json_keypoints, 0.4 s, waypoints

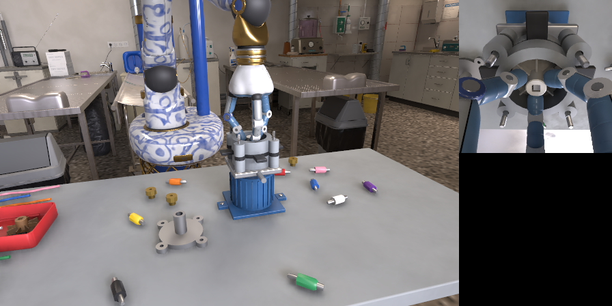R 513 171 966, 1 -1 -100, 52 86 0, 20, tips 0 -19 146, 16 9 146, -15 9 146. Base. Camera 1085 -8 1160, -91 21 -36, 23 97 -3
{"arm": {"points": [511.2, 172.5, 1086.0, 502.1, 153.9, 966.1, 522.9, 188.4, 966.0], "thumb": [0.0, -18.8, 146.4], "index": [15.7, 9.1, 145.6], "middle": [-15.1, 8.6, 146.0]}, "base": [0.0, 0.0, 0.000]}

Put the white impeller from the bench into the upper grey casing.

{"arm": {"points": [511.1, 172.6, 1094.0, 500.5, 151.2, 974.1, 524.5, 190.9, 973.9], "thumb": [0.0, -18.5, 146.3], "index": [19.8, 11.1, 146.3], "middle": [-19.4, 10.8, 146.7]}, "base": [0.1, 0.0, 0.000]}
